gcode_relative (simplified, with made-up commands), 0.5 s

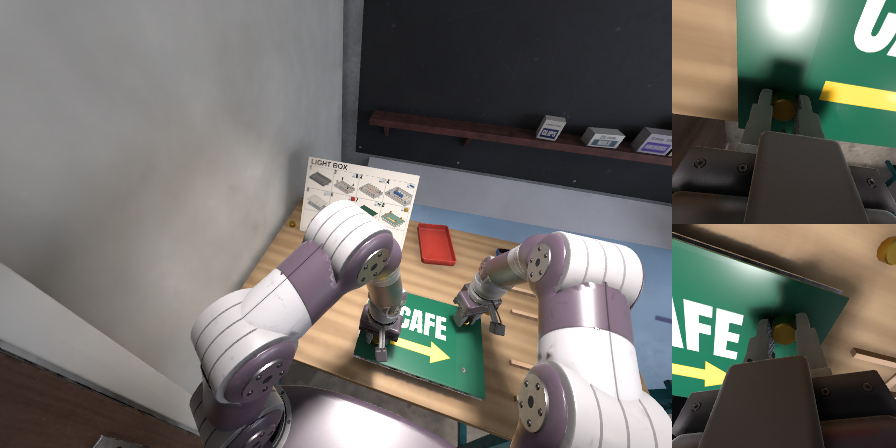R 467 -208 78, 0 0 -100, 48 -88 0, 26. L 334 15 77, 0 0 -100, -2 -100 0, 26. Base. Camera 21 25 795, 68 23 -70, 32 -95 0

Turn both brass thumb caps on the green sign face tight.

T1 G91 G1 X-0.2 Y0.7 Z-0.2 A-0.1 B0.1 C-63.4 S16.4
T2 G91 G1 X0.0 Y-0.3 Z-0.3 A0.4 B0.1 C-63.4 S16.4
